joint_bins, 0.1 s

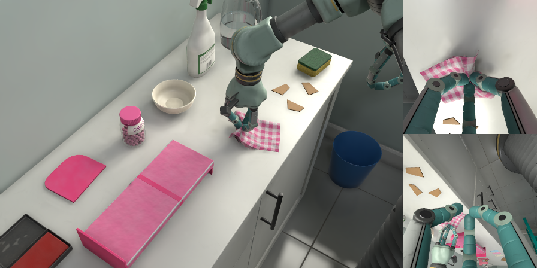R joints 99 7 -85 98 -108 91 80, 427 120 967, 0 31 -95, -97 25 8, 8, tips 0 -21 147, 7 3 146, -7 3 146. L joints 116 -5 130 99 48 62 -19, 467 419 846, -1 0 -100, 30 95 -1, 1, tips 0 9 146, 6 -5 145, -6 -5 145. Torso joints 279. Camera -219 665 1593, 66 -13 -74, -19 -98 0

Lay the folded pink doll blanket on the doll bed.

128 128 128 128 128 128 128 11 128 128 128 128 128 128 128 128 128 132 126 126 130 126 131 130 0 128 128 128 128 128 128 128 128 128 128
